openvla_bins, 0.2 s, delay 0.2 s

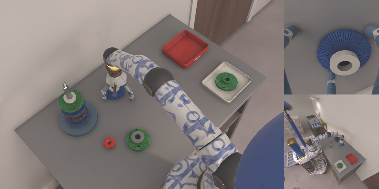R -107 -12 1462, 4 54 84, -84 -43 32, 122, tips 0 -69 147, 60 35 146, -60 34 146. Base. Camera 1232, -3 -54 -84

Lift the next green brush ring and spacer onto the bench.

127 118 107 130 127 129 231 128 128 128 128 128 128 128 128 128 128 128 128
